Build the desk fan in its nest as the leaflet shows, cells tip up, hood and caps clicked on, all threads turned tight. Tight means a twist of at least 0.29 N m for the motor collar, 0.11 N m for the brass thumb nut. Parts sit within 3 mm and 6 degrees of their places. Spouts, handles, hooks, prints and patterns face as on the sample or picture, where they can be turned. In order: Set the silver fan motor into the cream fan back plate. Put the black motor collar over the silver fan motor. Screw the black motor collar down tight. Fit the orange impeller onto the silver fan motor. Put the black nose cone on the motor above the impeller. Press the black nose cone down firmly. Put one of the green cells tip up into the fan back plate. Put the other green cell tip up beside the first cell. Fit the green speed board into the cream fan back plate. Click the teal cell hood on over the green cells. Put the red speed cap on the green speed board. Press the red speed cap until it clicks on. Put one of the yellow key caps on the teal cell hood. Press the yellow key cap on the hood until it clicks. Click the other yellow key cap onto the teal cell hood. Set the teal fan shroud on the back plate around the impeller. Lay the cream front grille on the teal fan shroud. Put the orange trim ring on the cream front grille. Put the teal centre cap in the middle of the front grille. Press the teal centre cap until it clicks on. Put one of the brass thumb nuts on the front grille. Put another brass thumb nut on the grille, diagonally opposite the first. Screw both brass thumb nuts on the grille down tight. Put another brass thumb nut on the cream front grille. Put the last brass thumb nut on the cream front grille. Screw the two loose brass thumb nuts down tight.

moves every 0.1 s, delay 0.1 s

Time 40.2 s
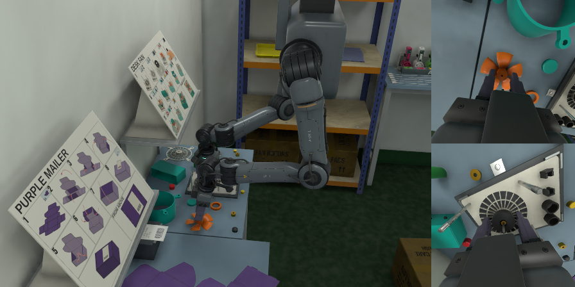C531 R488775642500600500594500466057e566704671 L482774581479598501502500600035e578704553

R500500499500498500500
R500500500500488500500
R500500500500477500500
R500500500500464500500
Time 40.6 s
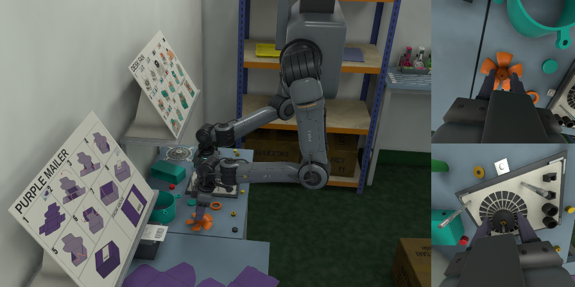C531 R488775642500600500599500483057e567704673 L482774581479598501502500600035e578704553

R501500500500453500500
R501500500500448500500
R500500500500448500500
R500500500500449500500
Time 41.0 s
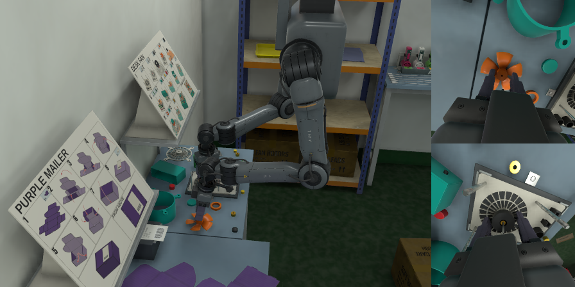C531 R488775642500600500583500556057e568705679 L482774581479598501502500600035e578704553

R500500501499449500500
R500500500499448500500
R500501500500448500500
R500500500500449500500
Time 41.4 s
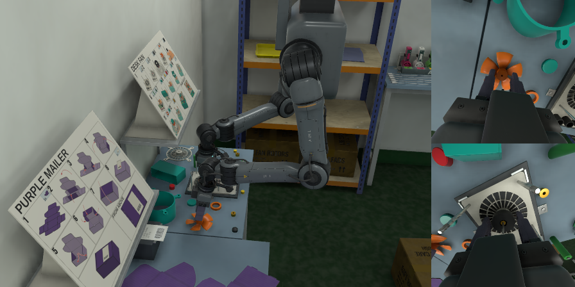C531 R488775642500600500517500599057e568706682 L482774581479598501502500600035e578704553

R500500500500449500500
R500500500500448500500
R500500500500448499500
R499500500500449499500
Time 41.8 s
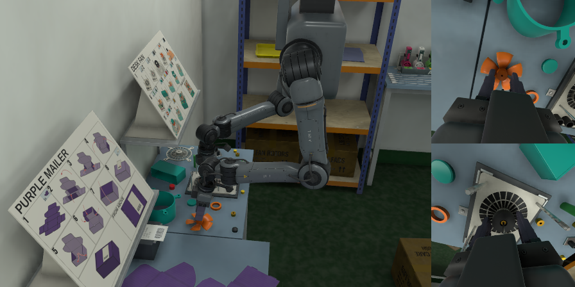C531 R488775642500600500441500581057e566706684 L482774581479598501502500600035e578704553

R500500500500449500500
R500500500500448500500
R500500500500448500500
R499500500499448500500
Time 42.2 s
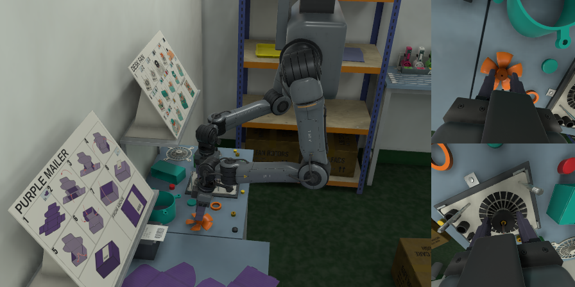C531 R488775642500600501401500514057e561705687 L482774581479598501502500600035e578704553

R500500500500449499500e480495507
R500500500500449499500
R499499500500448500500
R500500500500448500500
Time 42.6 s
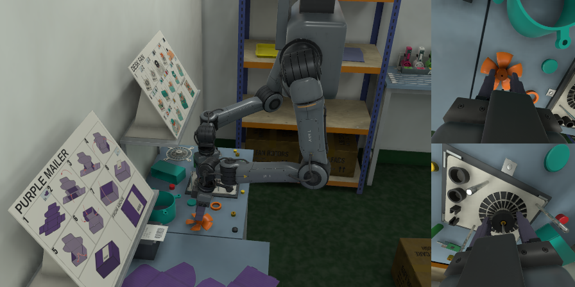C531 R488775642499600500422500438057e552702691 L482774581479598501502500600035e578704553

R501500500500451499500
R500500500500460499500
R500500499500471500500
R500500500500485500500
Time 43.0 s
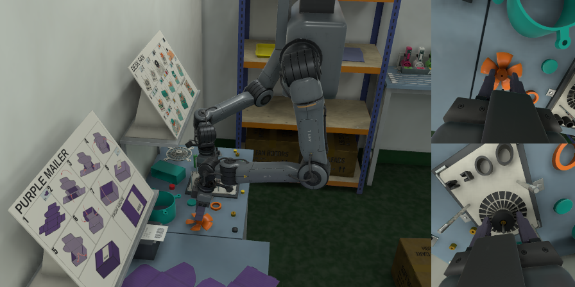C531 R488775642499600501473501404057e543698695 L482774581479598501502500600035e578704553

R500500500
hold
hold
R500500500500500500493
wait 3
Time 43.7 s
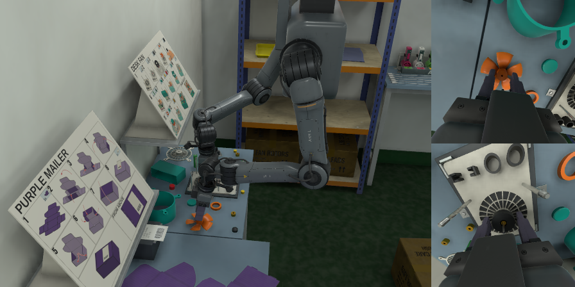C531 R488775642500600501476500403057e542698696 L482774581479598501502500600035e578704553

R500500500500500500493
R500500500500500500493
hold
R500500500500500500493
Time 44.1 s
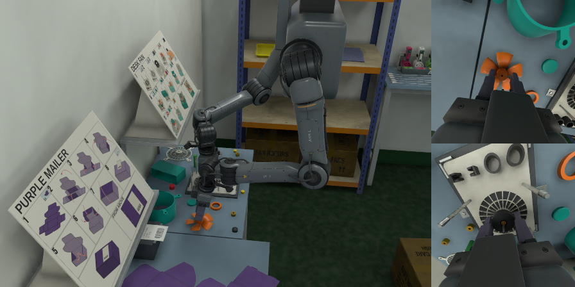C531 R488775642500600501476500403047e542698696 L482774581479598501502500600035e578704553

R500500500500506500500
R500500500500516500500
R500500500499529500500
R500500500499541500500e522510488
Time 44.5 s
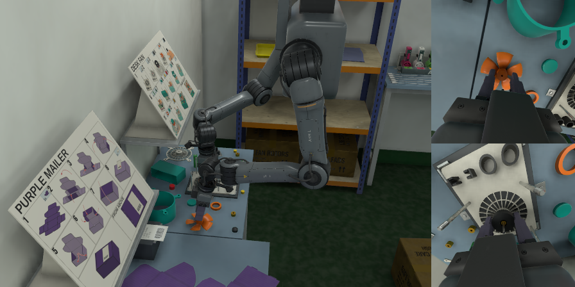C531 R488775642500600500460500408047e545699694 L482774581479598501502500600035e578704553

R500500499500548500500
R500500499500550500500
R500500500500550500500
R500500500500550500500
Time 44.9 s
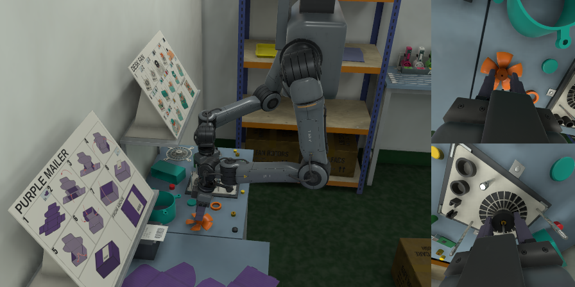C531 R488775642500600501409500459047e556703688 L482774581479598501502500600035e578704553

R500500500500550500500
R500500500500549501500
R500500500500549501500
R500500500500550500500
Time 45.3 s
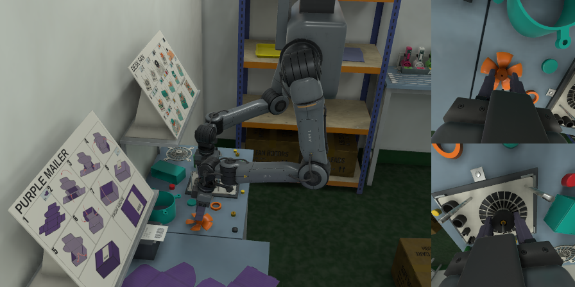C531 R488775642500600500406500534047e563705686 L482774581479598501502500600035e578704553

R500500500500550500500
R500500500500550501500
R500500500500550500500
R500500500500549500500
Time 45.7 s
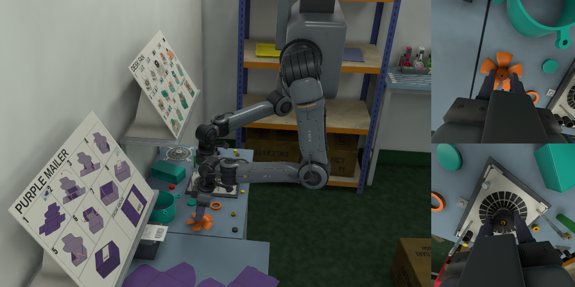C531 R488775642500600500457500590047e567706684 L482774581479598501502500600035e578704553

R500500500500549500500
R500500500500550500500
R500500500501550500500
R500500500500550500500
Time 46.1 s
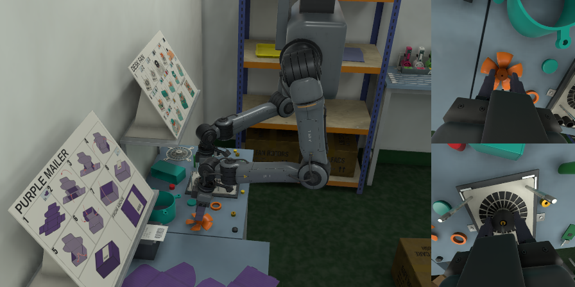C531 R488775642500600500532500595047e569706681 L482774581479598501502500600035e578704553

R500500500500550500500
R500500500501550500500
R499500500500549500500
R499500500500549500500
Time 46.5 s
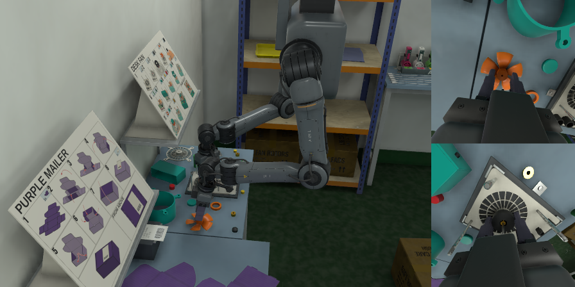C531 R488775642500600500589500545047e568705677 L482774581479598501502500600035e578704553

R499500500500550500500
R500500500500550500500
R500500500500544500500e496498492
R500500500500534499500
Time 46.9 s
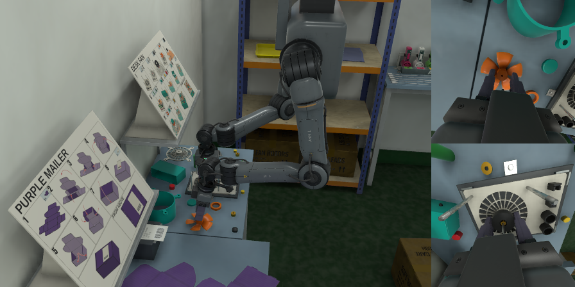C531 R488775642499600500596500472047e567704672 L482774581479598501502500600035e578704553

R500500501500521500500e498499498
R500500500500509500500
hold
hold
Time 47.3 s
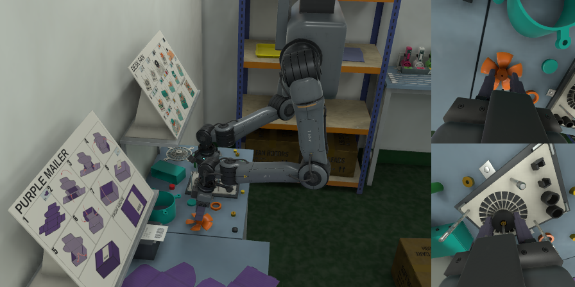C531 R488775642499600500585500447047e567704671 L482774581479598501502500600035e578704553

R500500500500500500510
hold
hold
hold
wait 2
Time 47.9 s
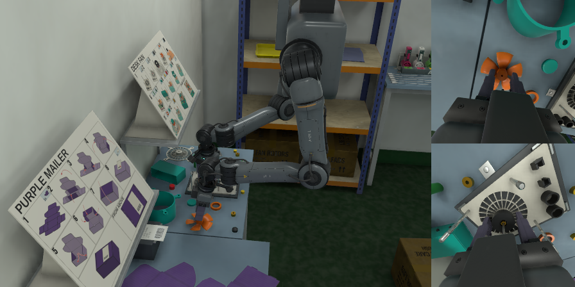C531 R488775642499600500585500447057e567704671 L482774581479598501502500600035e578704553

R500500500500498500500
R500500500500488500500
R500500500500477500500
R500500501500464500500
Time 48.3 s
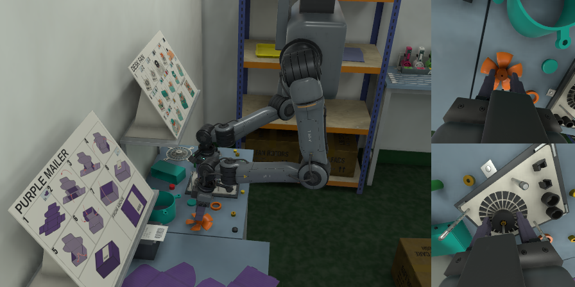C531 R488775642499600500591500458057e567704673 L482774581479598501502500600035e578704553

R500500500500453500500
R500500500500449500500
R500500500500448500500
R501500500500448499500
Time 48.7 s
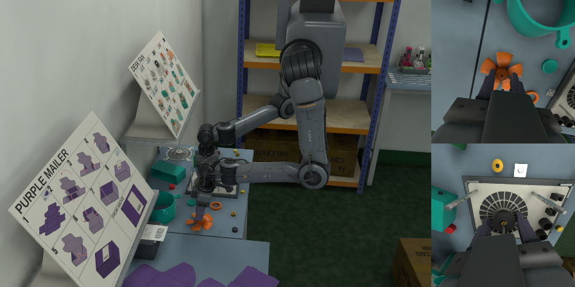C531 R488775642500600500596500528057e568705678 L482774581479598501502500600035e578704553

R501500500500449499500
R499500500499449500500
R500500501499448500500
R501500500500448500500
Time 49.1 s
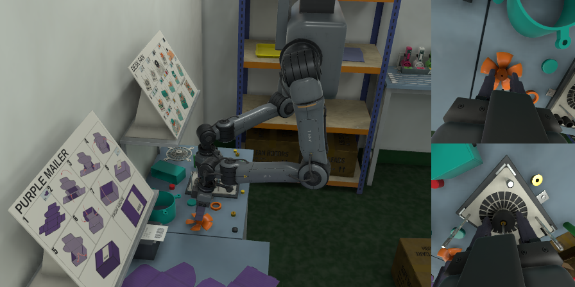C531 R488775642500600500546500589057e568706682 L482774581479598501502500600035e578704553

R500500500500449500500
R499500500500448500500
R499500500500448500500
R500500500500449500500
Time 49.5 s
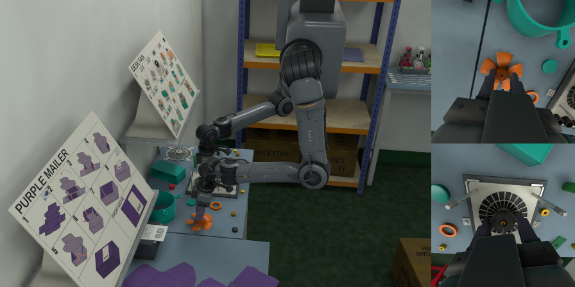C531 R488775642500600500468500595057e566706685 L482774581479598501502500600035e578704553

R500500500500449499500
R500500500500448499500e485497505
R499499499499448500500
R500500500499448500500
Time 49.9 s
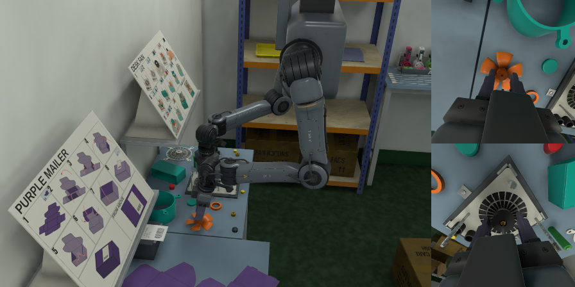C531 R488775642500600500410500543057e560704687 L482774581479598501502500600035e578704553

R501501500500449499500
R500500500500449500500
R499499500500448500500
R500500501500448500500
